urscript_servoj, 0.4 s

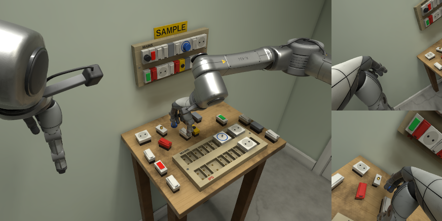R joints 78 39 -68 102 -130 85 -99, 617 -18 77, 0 2 -100, 100 -5 -1, 59, tips 12 13 134, 25 88 135, 7 88 135, -12 88 131. L joints 46 90 -9 114 -94 90 -143, 502 364 315, 0 0 -100, -100 0 0, 104, tips 9 10 133, 25 -112 135, 6 -113 135, -11 -113 131. Torso joints 632. Base. Camera 140 355 605, 67 -43 -60, -56 -83 -2
servoj([1.3654, 0.6795, -1.1891, 1.7737, -2.2671, 1.4806, -1.7230]) # right
rq_move(110) # right
set_thumb([0.012, 0.013, 0.134]) # right
set_index([0.025, 0.088, 0.135]) # right
set_middle([0.007, 0.088, 0.135]) # right
set_ring([-0.012, 0.088, 0.131]) # right
servoj([0.7986, 1.5701, -0.1570, 1.9872, -1.6395, 1.5675, -2.5013]) # left
rq_move(0) # left
set_thumb([0.009, 0.010, 0.133]) # left
set_index([0.025, -0.112, 0.135]) # left
set_middle([0.006, -0.113, 0.135]) # left
set_ring([-0.011, -0.113, 0.131]) # left
set_torso([0.632])
set_base([0.000, 0.000, 0.0000])

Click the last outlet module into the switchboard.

servoj([1.4334, 0.4598, -1.2024, 1.4287, -2.2873, 1.4258, -1.8007]) # right
set_middle([0.006, 0.088, 0.135]) # right
servoj([0.7973, 1.5704, -0.1558, 1.9877, -1.6385, 1.5664, -2.5006]) # left
